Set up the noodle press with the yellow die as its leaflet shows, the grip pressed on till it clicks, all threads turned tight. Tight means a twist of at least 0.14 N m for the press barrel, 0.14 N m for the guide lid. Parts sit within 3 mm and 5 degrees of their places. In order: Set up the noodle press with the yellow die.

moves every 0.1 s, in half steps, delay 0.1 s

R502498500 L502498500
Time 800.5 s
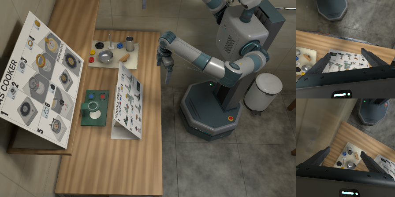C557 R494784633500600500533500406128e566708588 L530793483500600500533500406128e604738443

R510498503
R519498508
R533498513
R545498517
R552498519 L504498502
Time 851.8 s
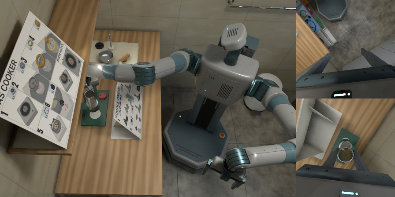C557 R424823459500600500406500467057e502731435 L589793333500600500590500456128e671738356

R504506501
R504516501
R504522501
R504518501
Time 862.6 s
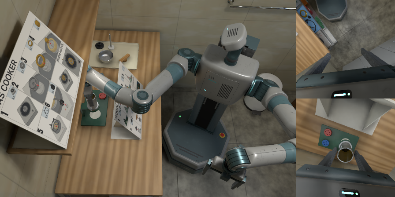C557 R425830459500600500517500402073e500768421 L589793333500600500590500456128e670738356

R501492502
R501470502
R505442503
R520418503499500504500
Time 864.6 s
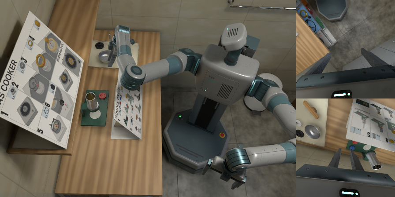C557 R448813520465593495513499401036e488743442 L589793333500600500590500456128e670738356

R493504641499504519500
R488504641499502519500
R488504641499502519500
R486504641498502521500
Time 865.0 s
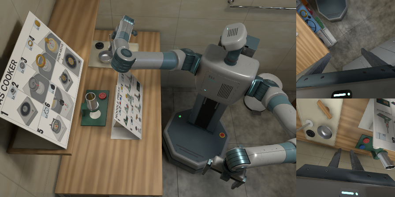C557 R446814543455589494511500401036e475739465 L589793333500600500590500456128e670738356

R484506642498504521500
R482508640498504521500
R479510639500504521500
R479512637500504521500
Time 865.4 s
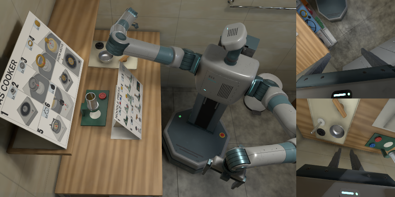C557 R444815564446584494510499401036e468738491 L589793333500600500590500456128e670738356

R477514638500504521500
R477520638500504521500
R476526634499504519500
R477536623499504517500
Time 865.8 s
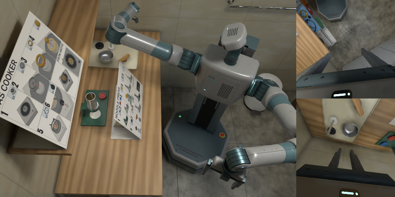C557 R440818589436577494509500400036e465743515 L589793333500600500590500456128e670738356

R479544608500502515500
R484550582501502510500
R490548553
R495532526
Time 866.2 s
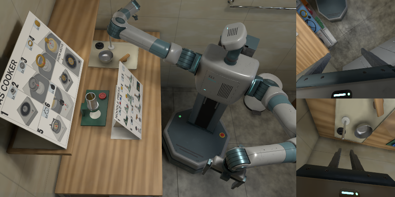C557 R436825608431572494508500400036e464753533 L589793333500600500590500456128e670738356

R499516511
hold
hold
hold
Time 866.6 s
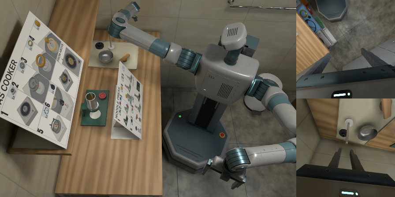C557 R435830611430571495508500400036e464756536 L589793333500600500590500456128e670738356

hold
hold
hold
hold
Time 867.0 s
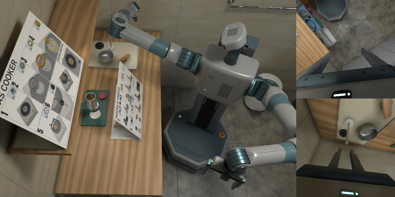C557 R435830611430571495507500400036e464756536 L589793333500600500590500456128e670738356

hold
R500520500
R500544500
R502562499
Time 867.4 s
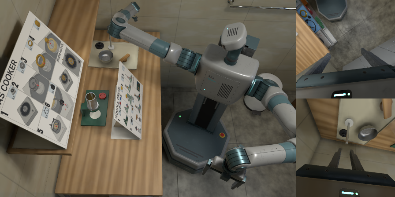C557 R435830611430571495507500400036e464756537 L589793333500600500590500456128e670738356

R502568501
R504564501
R502554501
R502534501
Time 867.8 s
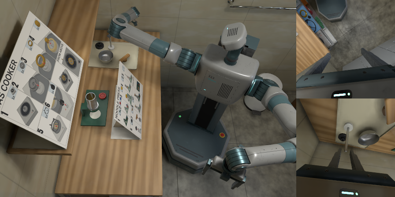C557 R435841611430571495507500400036e464759539 L589793333500600500590500456128e670738356

R502516501
hold
R504500499500500500464
hold
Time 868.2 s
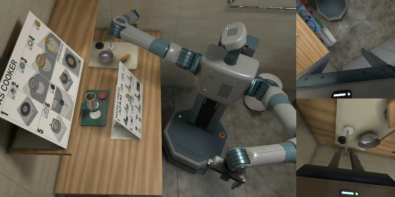C557 R435846611430571495507500400036e464761541 L589793333500600500590500456128e670738356

hold
R502498501
hold
hold
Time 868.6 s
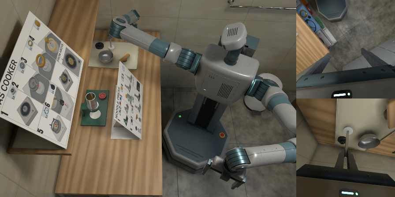C557 R435846611430571495507500400011e464761541 L589793333500600500590500456128e670738356

R501472498
R501442489
R499410467500496500500
R500394442500494500500
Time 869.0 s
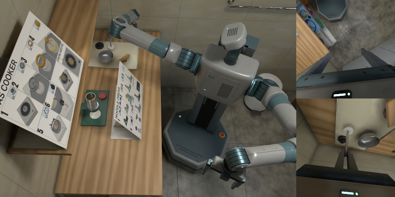C557 R435843610430571495507500400011e464759539 L589793333500600500590500456128e670738356

R497390418501490502500
R495396404501490502500
R495404393500490500500
R493410388498490501500
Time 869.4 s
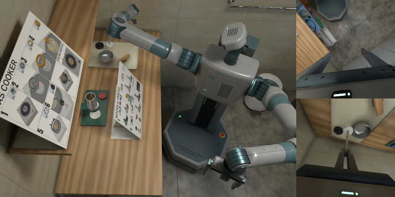C557 R434826599430571493511501401011e465748527 L589793333500600500590500456128e670738356

R493414381498490501500
R493418379498488501500
R494424377500488500500e526450378
R493428375500488500500e531458375
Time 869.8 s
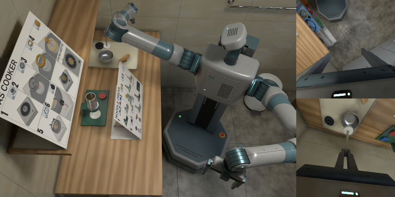C557 R432814582430571489515500401011e467736509 L589793333500600500590500456128e670738356

R492432371500490500500
R494436369498490501500
R494438369498490501500
R494442369498488501500
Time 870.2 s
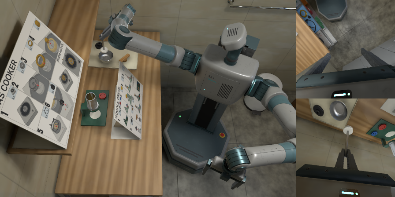C557 R430801559431571485522501402011e473729488 L589793333500600500590500456128e670738356

R493448367500488500500
R493452365500490500500
R494456362500490500500
R493460360500490500500
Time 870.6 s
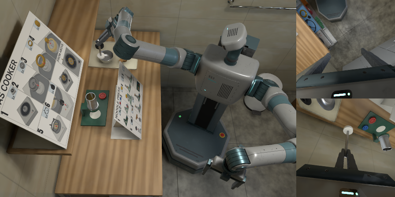C557 R428792537432571481527501404011e482726468 L589793333500600500590500456128e670738356

R493462360498490501500
R493468360498490501500
R493472360498490501500
R495476360500490500500
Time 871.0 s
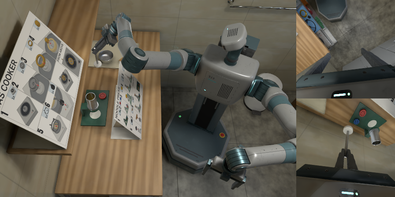C557 R426787514433571477532500405011e493726449 L589793333500600500590500456128e670738356

R495482358500488500500
R494486356500488500500
R494494356500490500500
R493500359498490501500
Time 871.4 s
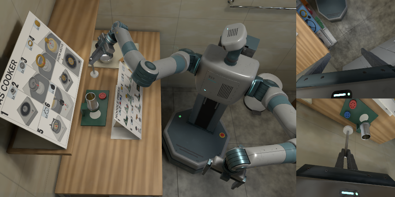C557 R425784490435571474538500407011e505731433 L589793333500600500590500456128e670738356

R495506366499490502500
R494512377499492502500
R497514401500492500500
R497514424500494500500
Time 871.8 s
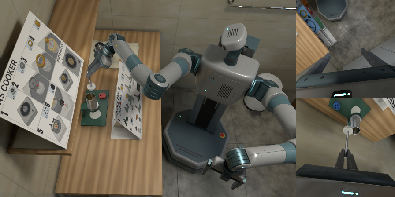C557 R423785470436571470542500409011e517738421 L589793333500600500590500456128e670738356

R500508456
hold
hold
hold
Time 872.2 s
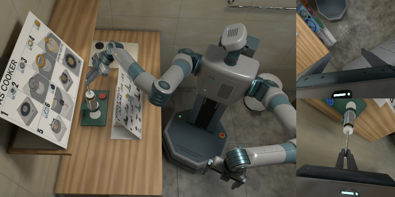C557 R422787458437571469545501411011e521742417 L589793333500600500590500456128e670738356

hold
hold
R502512501
R502526501
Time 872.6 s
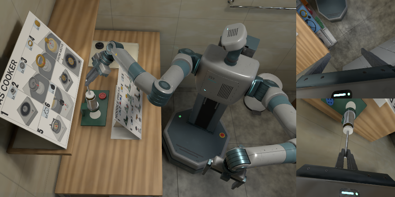C557 R422787458437571469545500411011e521742417 L589793333500600500590500456128e670738356

R503534503
R501536504
R501546502499500498500
R502560501
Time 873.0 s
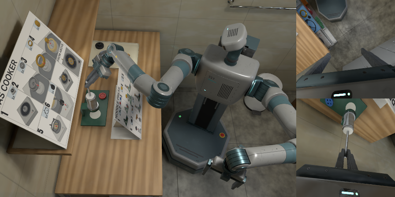C557 R422792458437571469545501411011e521745416 L589793333500600500590500456128e670738356

R502576501
R502584501
R502580501
R503570503
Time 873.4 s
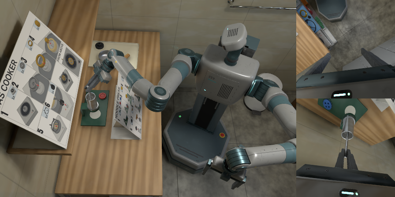C557 R422804458437571469545500411011e518752414 L589793333500600500590500456128e670738356

R503552503
R502534501
hold
R502506501
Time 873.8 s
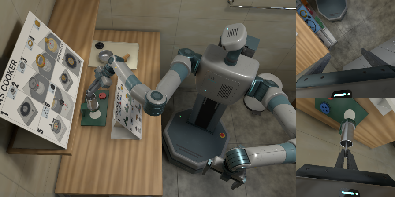C557 R422814458437571468545500411011e516759413 L589793333500600500590500456128e670738356

hold
hold
hold
R502500501500500500519
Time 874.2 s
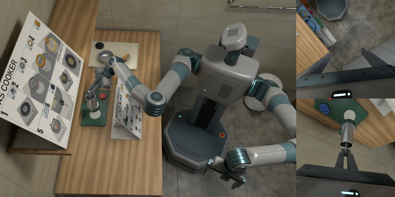C557 R422815458437571468545500411011e516759413 L589793333500600500590500456128e670738356

hold
hold
hold
R504494505
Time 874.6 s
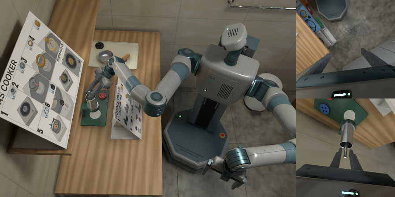C557 R422815458437571468545500411030e516759413 L589793333500600500590500456128e670738356

R518478512
R538458524
R555442549
R564438577500500500522
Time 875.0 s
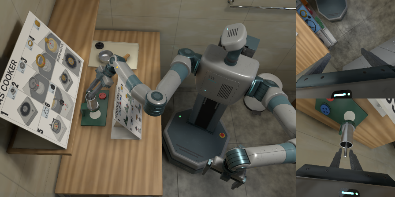C557 R424812459437571468545500411030e517757413 L589793333500600500590500456128e670738356

R555458607
R541482628501500498500
R526508640501500496500
R512522644502500493500
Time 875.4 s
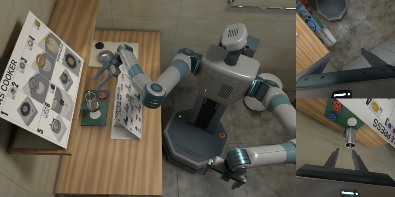C557 R434805473437571469545500411052e512748419 L589793333500600500590500456128e670738356

R506534644502500493500
R501538643503500495500
R497542642503500495500
R494546641503500495500
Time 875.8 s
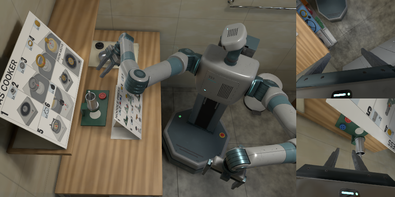C557 R435810497439573469545500411052e492745437 L589793333500600500590500456128e670738356

R490548640505500495500e410500628
R490550640503502495500e424488634
R488552639503502495500e431496636
R487552637503502495500
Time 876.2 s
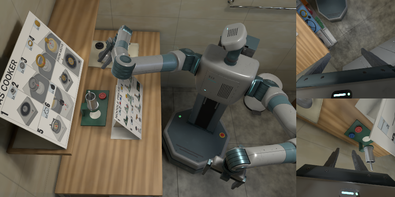C557 R434818520442576470545500411052e475744459 L589793333500600500590500456128e670738356

R485554635505502495500
R482556634505502495500
R480556635505502495500
R480556635503500495500
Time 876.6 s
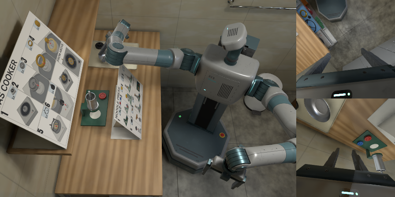C557 R431827542444578472545500411052e465748481 L589793333500600500590500456128e670738356

R478556633503500495500
R476556634503502497500
R475558632503502497500
R473558632505502496500
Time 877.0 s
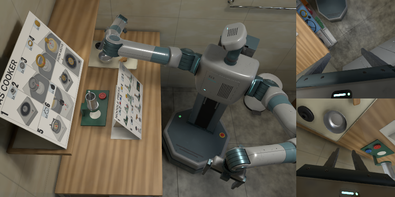C557 R427837564447580472545499411052e460756503 L589793333500600500590500456128e670738356

R471558631
R468556630
R468558630502502499500
R466556628
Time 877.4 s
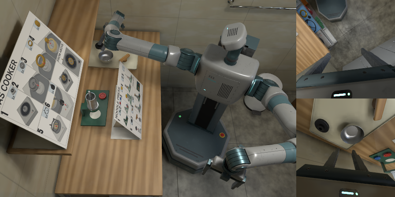C557 R423847585449582474545499411052e459765523 L589793333500600500590500456128e670738356

R467554624
R466550614
R473540593
R477530571
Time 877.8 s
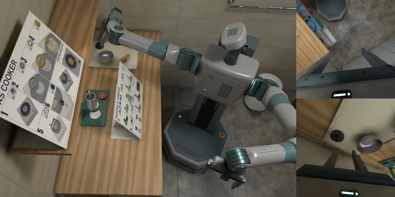C557 R417856606450582474545499411052e463776543 L589793333500600500590500456128e670738356

R485516542
hold
R498498507
hold
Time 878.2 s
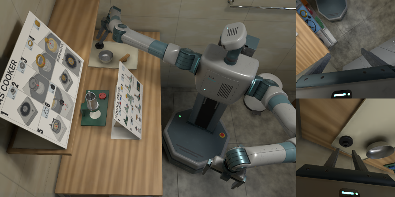C557 R414861615449582474545499410052e467782553 L589793333500600500590500456128e670738356

hold
hold
R502520501
R502540501
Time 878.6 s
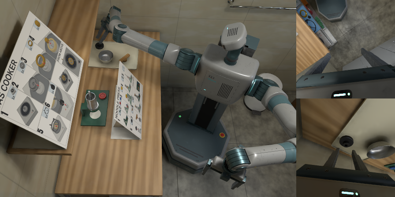C557 R414861615449582475544500410052e467782553 L589793333500600500590500456128e670738356

R502554501
R502550501
R502534501
hold
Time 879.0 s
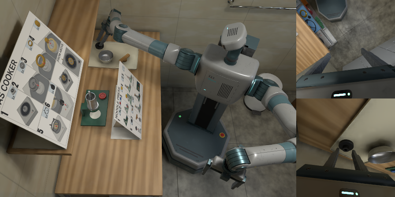C557 R414868615449582475544500410052e468784555 L589793333500600500590500456128e670738356

hold
R502498501500500500470
R502498501
hold
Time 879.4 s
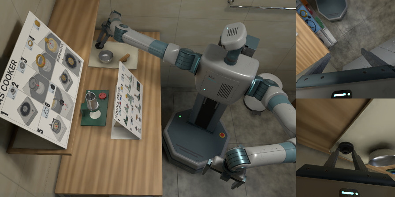C557 R414870615449582475544500410048e468784556 L589793333500600500590500456128e670738356

hold
hold
hold
R504474491
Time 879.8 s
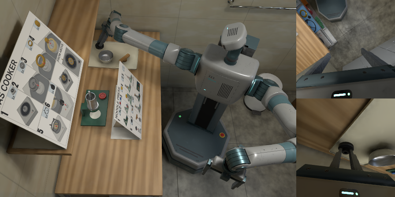C557 R414870615449582474544500410030e468784556 L589793333500600500590500456128e670738356

R502450477
R501424446
R503414416500496500500
R505412393
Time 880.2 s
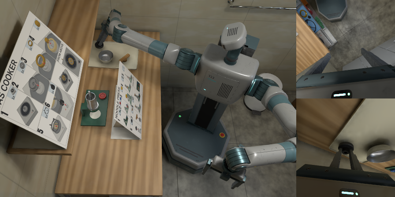C557 R414865612449582475544500410030e466781551 L589793333500600500590500456128e670738356

R506414384500494500500e469434378
R507418379498494499500e476440380
R509422377498494499500e483444376
R508424375498494499500
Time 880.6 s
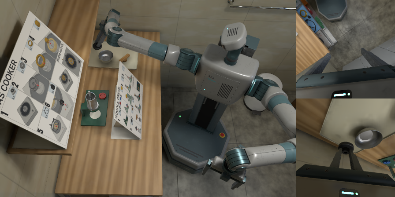C557 R414851594449582474546501411030e460769532 L589793333500600500590500456128e670738356

R509424373499494498500
R509426371499494498500
R511428370498494501500
R511430370498494501500
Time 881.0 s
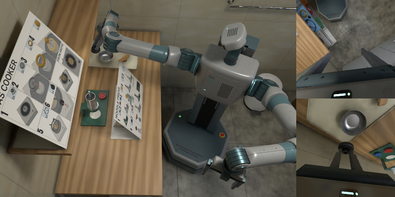C557 R415839573450582473548501412030e459760511 L589793333500600500590500456128e670738356

R513432370498492501500
R513432370
R513434370499494498500e537462373
R512436368499494498500e543466373
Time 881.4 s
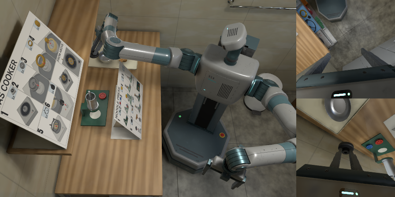C557 R416828552450582471551501414030e462751491 L589793333500600500590500456128e670738356

R514438367e550470376
R514440367498494501500e557472378
R516442366498494501500
R516444366498494501500
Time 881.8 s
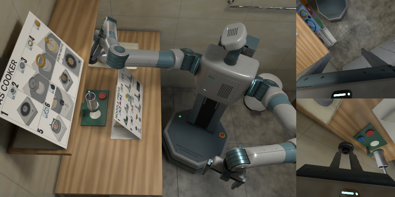C557 R417818530451582470553500415030e470746470 L589793333500600500590500456128e670738356

R516444366499494498500
R516446366500494500500
R515446365500494500500
R517450364498494501500
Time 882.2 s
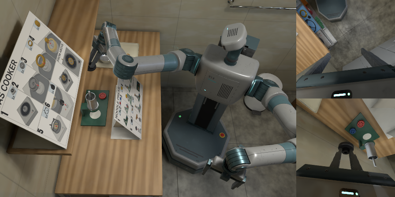C557 R419809508452582469555500417030e481742451 L589793333500600500590500456128e670738356

R517450364
R519452363498494501500
R519454363
R519458370500494500500
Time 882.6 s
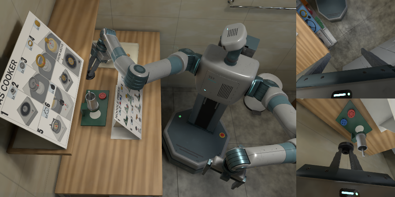C557 R421801485453582467557500418030e496740435 L589793333500600500590500456128e670738356

R517462379
R515470400500496500500
R513476423
R508484454
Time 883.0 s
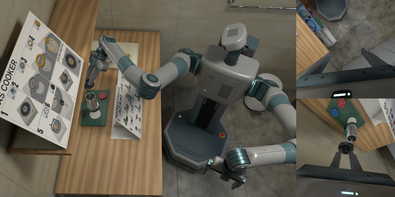C557 R423795465454582466560500420030e509741424 L589793333500600500590500456128e670738356

R504492478498498501500
R503496495
hold
hold
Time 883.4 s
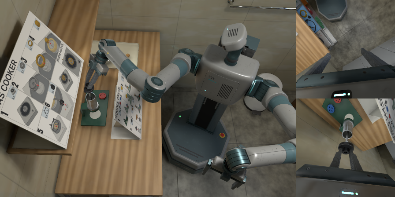C557 R424794459454582465560500420030e513741421 L589793333500600500590500456128e670738356

hold
R502520499
R502540499
R500554500
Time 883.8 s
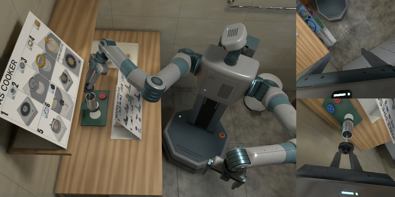C557 R424794459454582465561500420030e513741421 L589793333500600500590500456128e670738356

R501552502
R501542504
R503534503
R503538503
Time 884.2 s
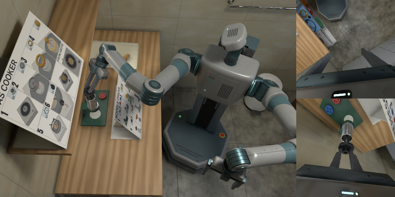C557 R424803458454582465561500420030e512746420 L589793333500600500590500456128e670738356

R502548501
R502554501
R501550502
R503538503
